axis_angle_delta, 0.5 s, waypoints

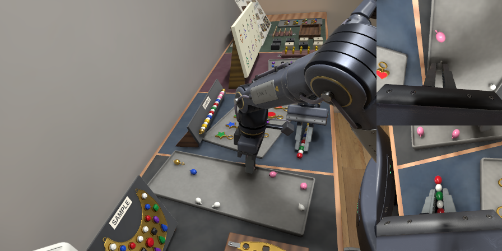R 350 -46 856, -3 57 -82, 100 4 0, 15. L 453 109 872, 7 -1 -100, -11 99 -2, 13. Base. Camera 205 719 1440, 49 -69 -53, -85 -50 -14

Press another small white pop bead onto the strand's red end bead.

right position: 0.0 0.0 0.0; rotation: 0.18 -0.96 -0.20 0.4; gripper: 0.0
left position: -2.6 -1.5 2.0; rotation: -0.06 0.04 1.00 23.0; gripper: 0.0
base: 0.0 0.0 0.0
